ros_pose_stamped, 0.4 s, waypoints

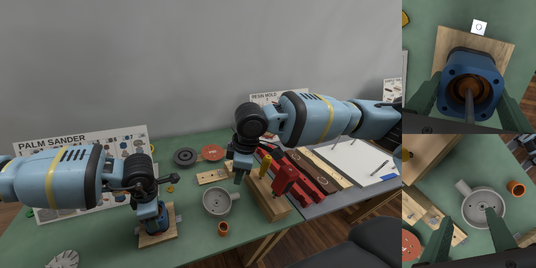R 421 -223 180, 0 -1 -100, -87 50 -1, 44. L 418 61 81, -2 0 -100, -100 -1 2, 68. Base. Head -16 36. Camera 168 -24 566, 77 -22 -59, -28 -96 0
right_pose: {position: {x: 0.4210, y: -0.2230, z: 0.1802}, orientation: {x: 0.501, y: -0.865, z: 0.007, w: 0.002}}
right_gripper: {position: 0.0443}
left_pose: {position: {x: 0.4179, y: 0.0607, z: 0.0806}, orientation: {x: 0.709, y: -0.705, z: -0.007, w: 0.004}}
left_gripper: {position: 0.0677}
base: {forward: 0.0000, left: 0.0000, turn_left: 0.000}
head: {pan: -0.280, tilt: 0.637}

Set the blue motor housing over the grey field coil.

right_pose: {position: {x: 0.4201, y: -0.2229, z: 0.1806}, orientation: {x: 0.501, y: -0.865, z: 0.008, w: 0.002}}
left_pose: {position: {x: 0.4180, y: 0.0610, z: 0.0792}, orientation: {x: 0.709, y: -0.705, z: -0.007, w: 0.004}}
left_gripper: {position: 0.0539}
base: {forward: 0.0001, left: 0.0004, turn_left: 0.000}
head: {pan: -0.270, tilt: 0.639}
